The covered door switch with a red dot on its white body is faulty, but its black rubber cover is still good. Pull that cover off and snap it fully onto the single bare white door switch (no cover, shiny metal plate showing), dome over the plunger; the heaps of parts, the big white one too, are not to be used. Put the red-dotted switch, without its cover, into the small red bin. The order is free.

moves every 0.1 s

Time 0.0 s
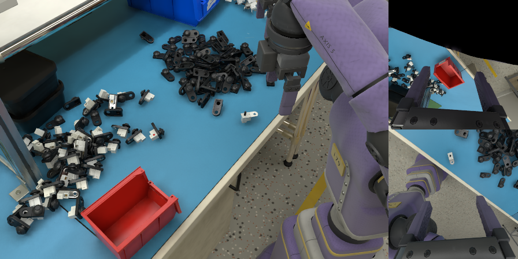C549 R540624434500600500488500599068e591596445 L534607361500600500512500401068e565588323

R501499499 L502500499
R501500500
R502501504499501501500
R502503510496503503500
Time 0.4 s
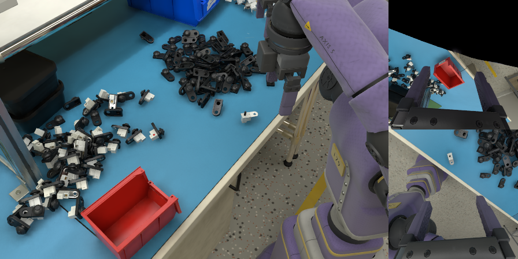C549 R540624435499600498489502599068e592596446 L534607361500600500512500401068e565588323

R501506516494505505500
R500511521492506506500
R498516524490506507500
R495522524489505507500e501535524
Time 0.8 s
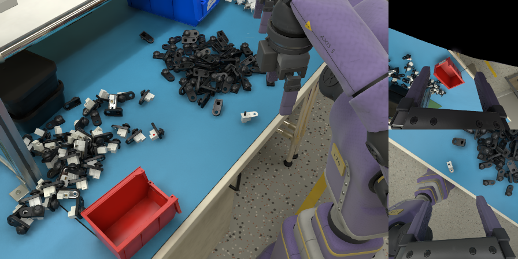C549 R539630445489598484497516599068e595606454 L534607361500600500512500401068e565588323

R491528521488504506500e495541525
R484533514488502505500e488543522
R477535505489499505500e479544518
R470534495492495505500e472541513
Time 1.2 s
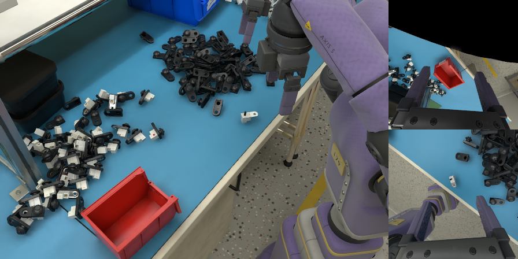C549 R532643451481593468497532595068e591625463 L534607361500600500512500401068e565588323

R464530485495492505500e463535508
R461523476499490505500e456528503
R460515469503488505500e453520496
R461507465506487506500e453510491 Le499500502
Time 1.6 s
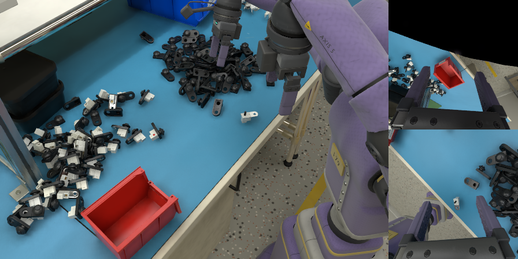C549 R512655440481591463478533592068e573637464 L534607361500600500512500401068e565588322

R464500465509488507500e456502487
R468492466512489509500e461492485 Le498501503
R474489469512490509500e468486483
R479487475512492508500e475487485
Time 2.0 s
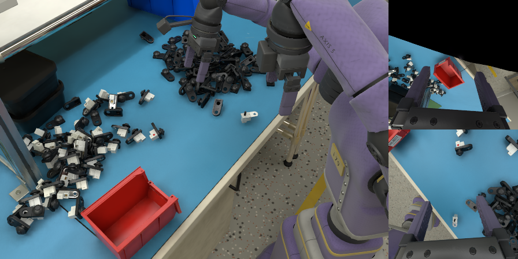C549 R499652426476594475460513591068e557634459 L534607361500600500512500401068e565588322

R484488481511494507500e480487486
R490490486508496506500e487490490
R495492491505498505500e492491493
R498496495
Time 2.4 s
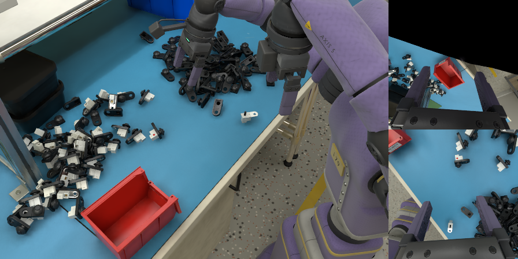C549 R494648421470594484455501589068e551630454 L534607361500600500512500401068e565588323

hold
R501499499500500500500
hold
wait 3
R503498498
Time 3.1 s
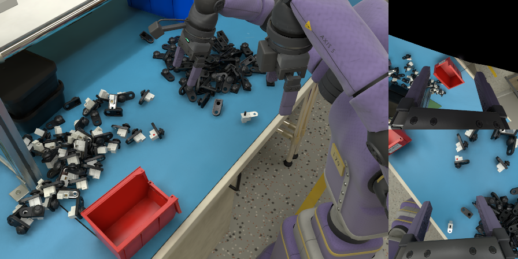C549 R494648421470594484455500589068e551629454 L534607361500600500512500401068e565588323

hold
hold
hold
R499505498501499499472 L498507500507501502500e493505486
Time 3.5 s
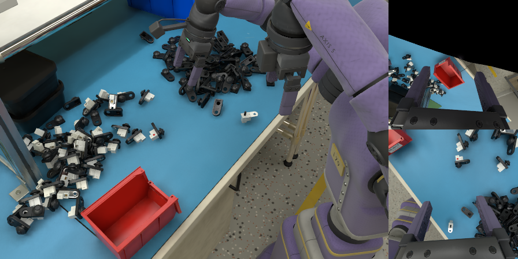C549 R494648421470594484455500589068e551629454 L534607361500600500512500401068e565588323

R496511498502499498500 L495516501515502503500e487511468
R491518496502500496500 L492526501524504505500e483522451
R487525495503500495500 L489533502532505507500
R484531495504500494500 L487536503536505509500
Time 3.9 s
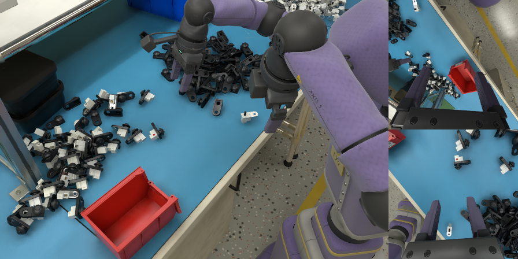C549 R490656420475596487454500589040e547631452 L530619362494594533506534406068e560597302

R483533496504500493500 L488536503537505510500
R482534496504500493500 L489536503537505511500
R482534495504500493500 L488535502537504511500
R483534495504500493500 L488534501537504511500
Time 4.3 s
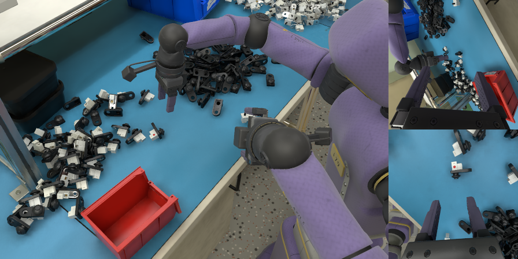C549 R481672418487599493454500589040e539634444 L524635364485560579491578439068e560620280

R484533496504500493500 L489532500536503511500
R486528497504500494500 L490529499532501511500
R489523497503500496500 L491526499527500510500
R491519497502500497500 L493523499524500508500
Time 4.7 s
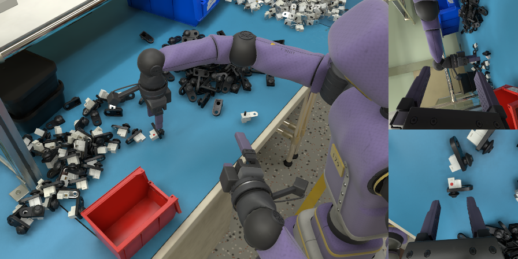C549 R474685416497600498454500589040e531639432 L519648364482513598475595482068e563648274

R493515498502500497500 L494519499520500507500
R496510498 L496514498515499505500
R500504499501500500500 L499508499
L501502500502500501500
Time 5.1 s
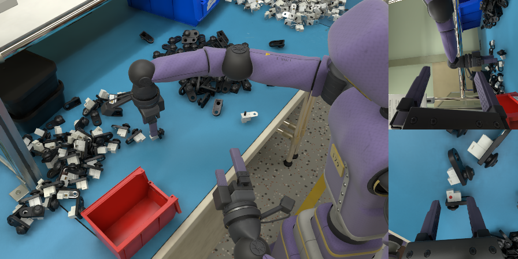C549 R471690416500600500454500589040e528641424 L516654363481490598468595504068e566665278

hold
hold
hold
hold
R504499500 L502499501
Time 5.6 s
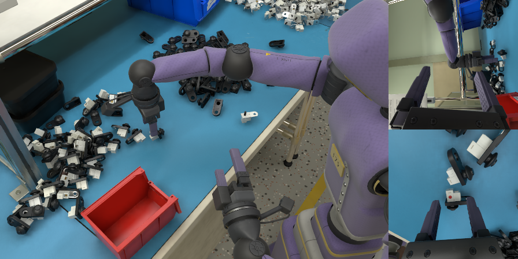C549 R471690416500600500454500589040e528641424 L516654363482490598468595504068e566666278

L503499501
R504499500
hold
hold
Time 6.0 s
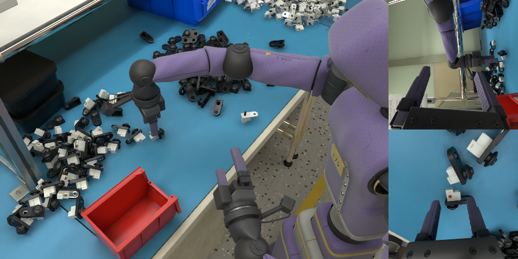C549 R471690416500600500454500589040e528641425 L517654363482490598468595504068e566666278

R504503500
R504506500
R503510499500501500500
R503512498
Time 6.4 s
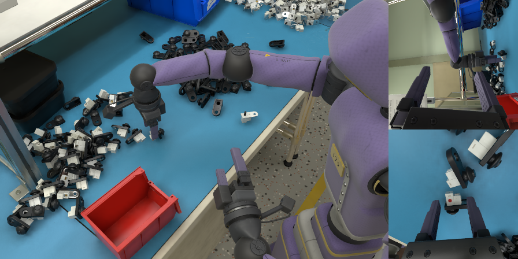C549 R471693416500600500455500589040e528643425 L517654363482490598468595504068e566666278

R503513499
R504511500
R504508500
R503505500
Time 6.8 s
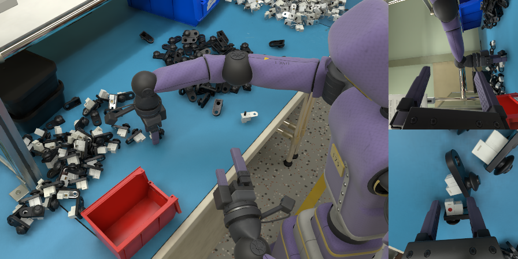C549 R472698416500600500455500589040e528645424 L517654363482490598468595504068e566666278

hold
R503500499
hold
hold
R504498500500500500460
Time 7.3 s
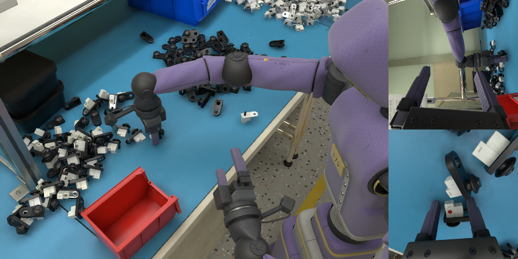C549 R471699416500600500455500589040e528646424 L517654363482490598468595504068e566666278

hold
hold
hold
hold
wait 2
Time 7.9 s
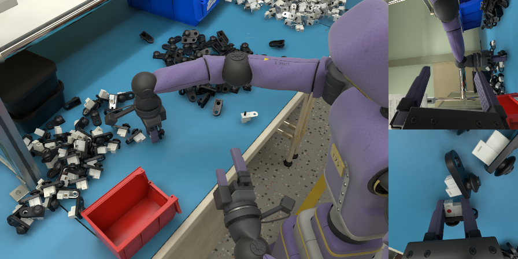C549 R472699416500600500455500589024e528646424 L517654363482490598468595504068e566666278

R503495499 L501499501
R503490499 L501499503
R505483498498500500500 L500499505e495506506
R509477496494501500500 L500499508e493507508
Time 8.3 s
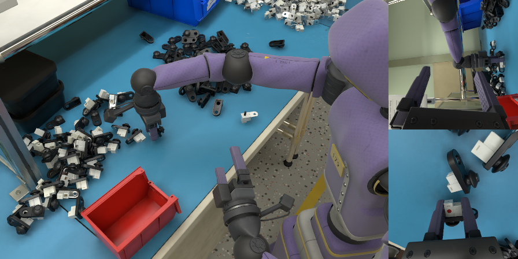C549 R472695415500600499455501589024e528644425 L516654365482490598468595504068e565667279

R516472489484502501500e509490524 L500498510e492505508
R523470481474503501500e516494534 L500498512e491503509
R529467476467504500500e521501536 L499498514e489504511
R532465474463504500500e525506535 L498498516e487503512
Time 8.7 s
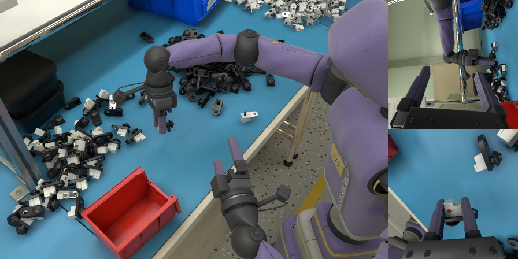C549 R480682408497594465459531586024e536641441 L515653370482490598468595504068e562668283

R532463473461504499500 L498497516
R532461473460504498500 L498497515
R533460474459503498500 L498498513
R533460474459502498500 L499498512
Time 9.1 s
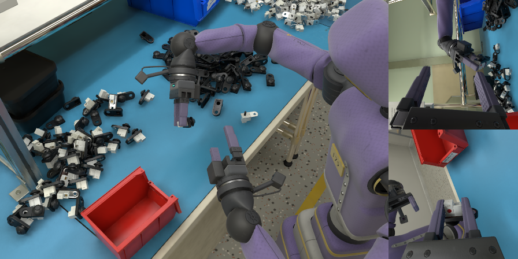C549 R494665396494559420464574557024e549645454 L514653377482490598468595504068e557668287

R532460476460502498500 L500498510
R529462479463501498500 L500499507
R523470484471500498500 L500499504
R516480489480500498500 L500499503
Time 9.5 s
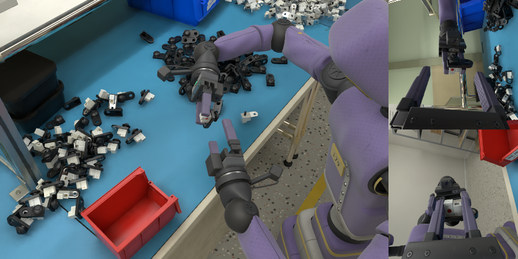C549 R506650388494511401467594513024e559648460 L513652381482490598468595504068e554667289

R509489494489500499500
L501499500
hold
hold
hold
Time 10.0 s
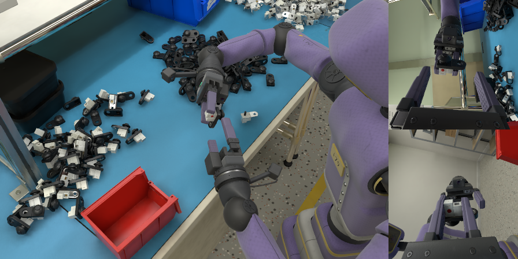C549 R508647386494502400468595504024e561650460 L513652382482490598468595504068e553667290

hold
R501500499e497507497 L502499499
R500500499 L502499498
hold
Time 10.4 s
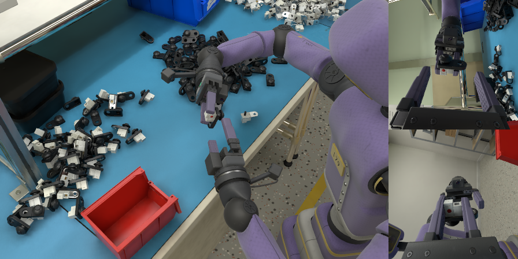C549 R507648386494502400468595504024e560652459 L513652381482490598468595504068e554667290

R501499499
hold
hold
L501498503
L500498507
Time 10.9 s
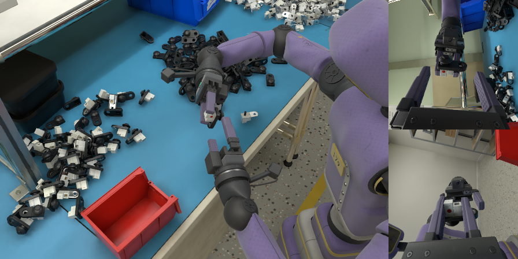C549 R507647386494502400468595504024e560652459 L513652382482490598468595504068e553667290

L499498511500499500500
L498497513
L498497513
L499498512
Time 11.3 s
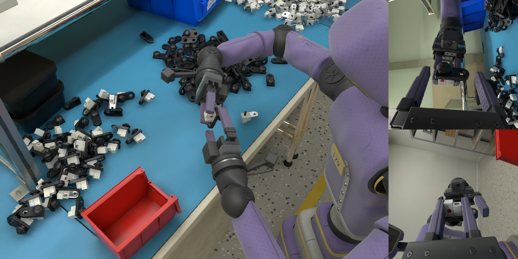C549 R507647386494502400468595504024e560652459 L511651388481490598468595504068e549665294

L500498508
L501499505
L501499502
hold
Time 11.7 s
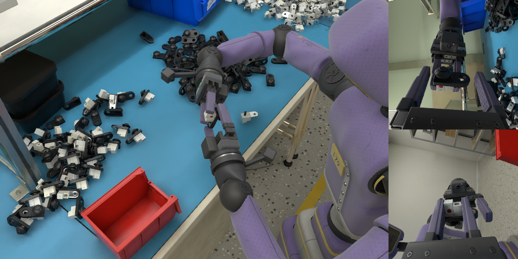C549 R507647386494502400468595504024e560652459 L511651391481490598468595504068e548665296

hold
L502499499500500500460
L502499499500500500460
L501499499500500500460
L501499499500500500460
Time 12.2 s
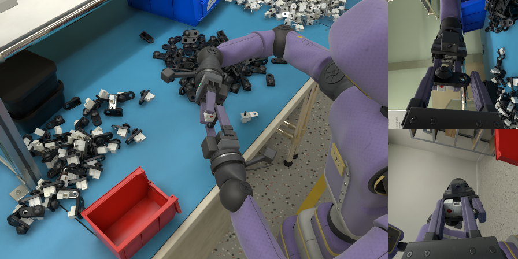C549 R507648386493502400468595504024e560652459 L511651391481490598468595504052e548665296

L501499499500499500490
L502499499500499500490
L502499500500500500490
L503500500
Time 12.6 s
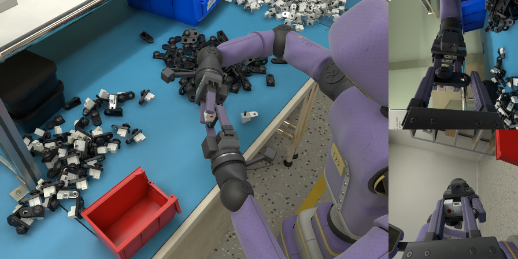C549 R507647386494502400468595504024e560652459 L511651391481490598468595504052e548664296

L506501501
L513503502
L519505503
L521505504
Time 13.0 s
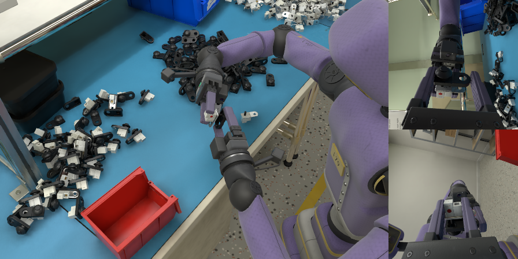C549 R507647386494502400468595504024e560652459 L517653392480490598468595503052e548664294

R501499502 L519505504
R501500509501501501500e501503500 L513503502
R499501513503502503500e502504500 L507500500
R490507502510503507500e492506495 L503500499501501497500
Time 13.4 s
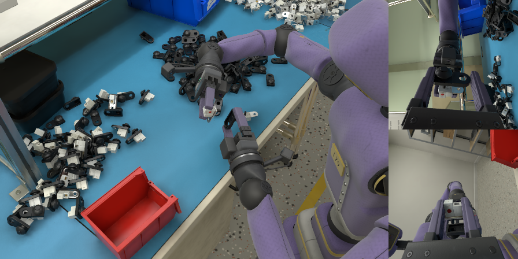C549 R506648390491506401465593508024e562652460 L521654393481490598469595504052e548662293

R480513487518505512500e479507488 L501501496502501493500
R471517471525506516500e468505481 L501503491503502483500
R466518460529506518500e459500473 L501505486505504472500
R464518457531505519500e454492465 L500507484506506466500
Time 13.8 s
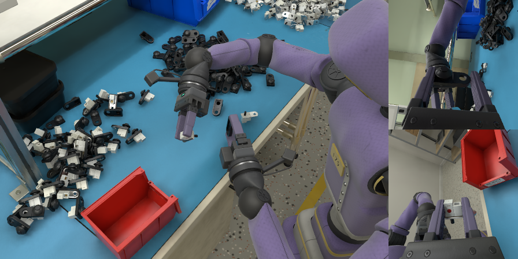C549 R492656376480539410447573543024e549654452 L520657388482490598501599510052e551665291

R463518457532503519500 L500508483506506463500
R464518458533501518500 L500508482506506462500e513511494
R465517459534500516500 L500508482506506462500e514513495
R466518460533499514500 L500509482505505461500e513511496
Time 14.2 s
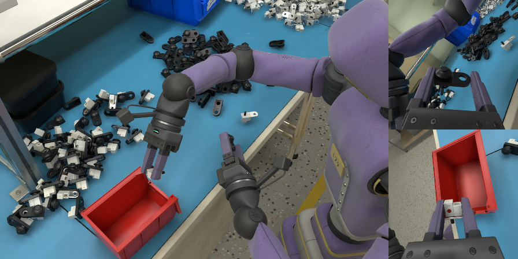C549 R475665358467571438433529569024e531647431 L520661380486491599557580516052e557670288

R470519463531497511500 L500508482505505461500e512509496
R479523474524497508500 L500508483505505461500e511508497
R489529485515499506500 L500508483504505461500e510507498
R496534494 L500508484504505461500e509507498
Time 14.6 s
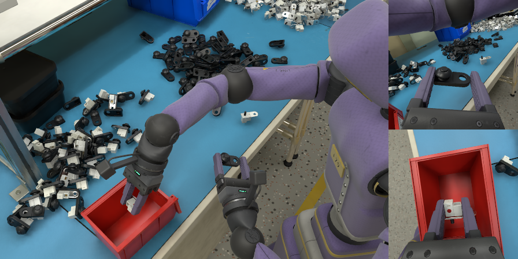C549 R467675348461583459430502571024e525643408 L519664373488492599591539514052e563673285

R500536499 L500509485504505463500e507506499
R502534501 L500507488503504468500e505504500
R503528501500499500500 L500504491502503476500e503503501
R503520501 L501503495501502487500e501503502
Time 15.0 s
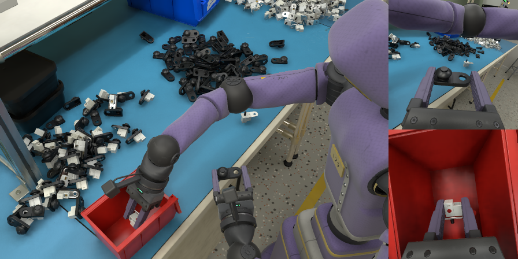C549 R466690348460583460429500571024e525650407 L519668367491493599599491508052e566674284

R502514502 L501501499500501495500e499503503
R502507502
R502502501 L501499501
hold
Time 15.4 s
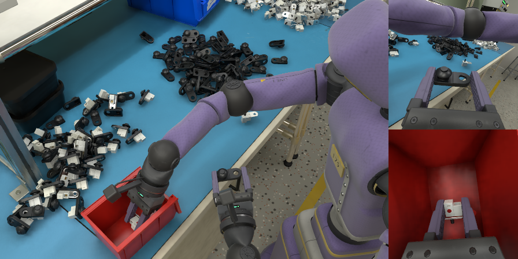C549 R466694348461583460429500570024e526652406 L519668367491493599599487508052e567675284

hold
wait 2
R503499502 L501499502
R503498503
hold
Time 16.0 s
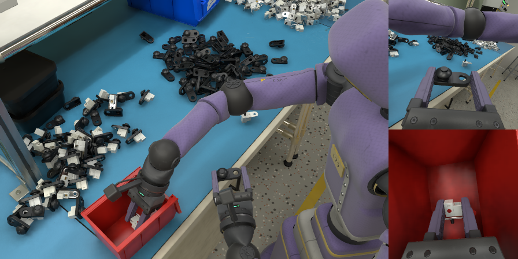C549 R466694348461583460429500570024e526652407 L519668367491493599599487508052e566675284

hold
hold
R502499501500500500514
hold
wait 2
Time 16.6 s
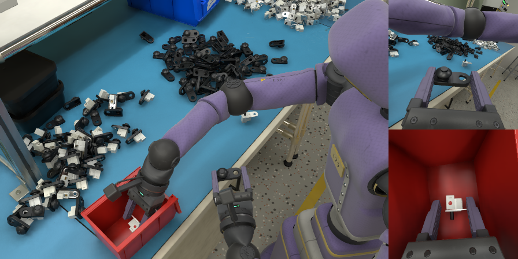C549 R466694348461583460429500570038e526652407 L519668367491493599599487508052e566675284

hold
hold
R502497501
R502494501
R502485501
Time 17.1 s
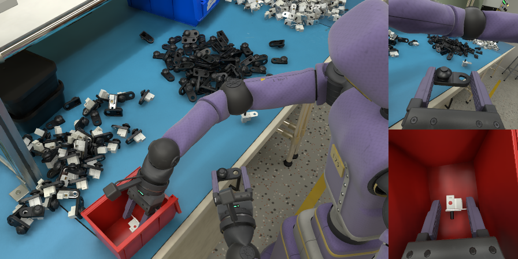C549 R466693348461583460429500570038e526652407 L519668367491493599599487508052e566675284

R503473501
R503463501501500500500
R503455501502499500500
R507457502504493501500
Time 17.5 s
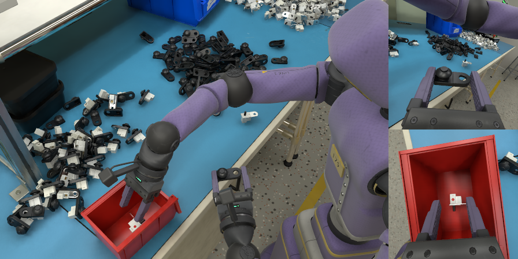C549 R467678348461583461429499570038e525644407 L519668367491493599599487508052e567675284

R514469505510484503500
R521481507515476504500
R525490509518470504500
R528495510519467504500e500488503
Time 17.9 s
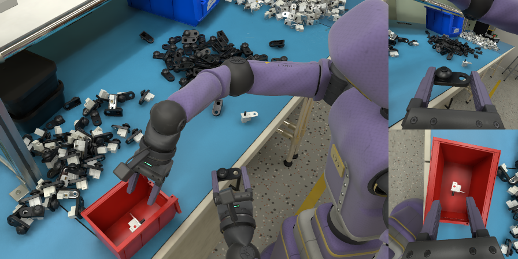C549 R474668351468589467410483541038e525638409 L519668367491493599599487508052e567675284

R529497510519465503500
R528496510518463502500
R528496509516463500500
R529497510515463499500
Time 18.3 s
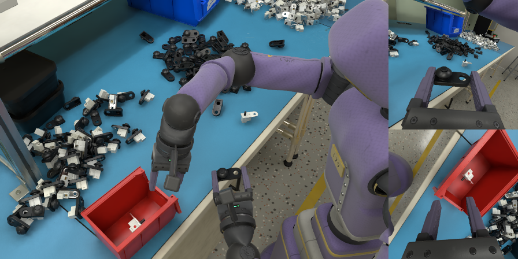C549 R486666355481596478404476483038e525634412 L519668367491493599599487508052e566675284

R528496510514462498500
R528496510513461497500
R529496510512461496500
R529496510510461495500e500495499
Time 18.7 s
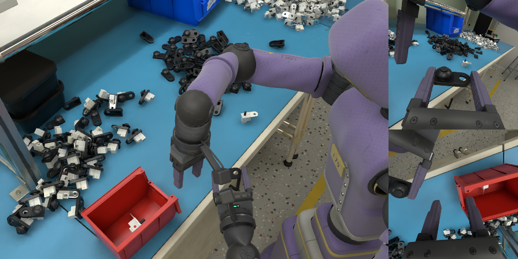C549 R498664359494599490430488429038e526632413 L519668367491493599599487508052e566675284

R528496510509461494500e502491499
R528496510508461492500e502488498
R528495509506462491500e503487500 L501500501
R525496509505466491500e503486498
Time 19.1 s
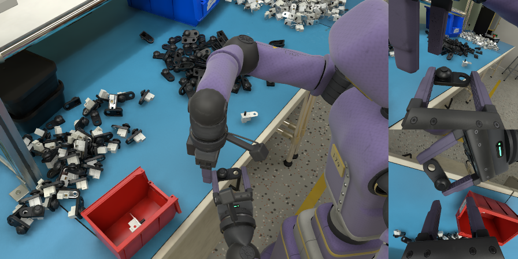C549 R510662363507600501481503402038e527626413 L519668367491493599599487508052e566675285

R519497507503475493500e503488499 L501499501
R512498504501484495500e502493499
R506499502501493498500
hold
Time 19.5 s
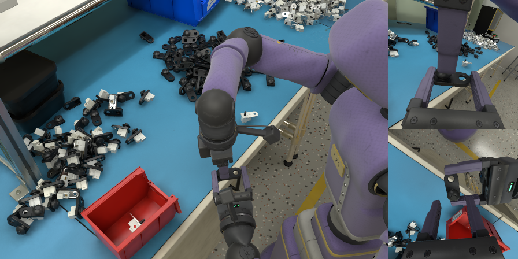C549 R515661364512599507508506401038e528622414 L519668367491493599599487508052e566675285

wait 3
R501500501
hold
R501500501
hold
hold
R501503501
